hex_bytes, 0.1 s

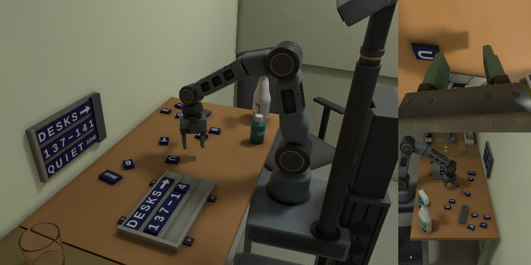R -23 631 1031, 2 99 -17, 99 1 13, 54. Base. Camera 690, 0 49 87, 100 0 0

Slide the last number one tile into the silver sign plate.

9558357D983885A9C96CF800800800
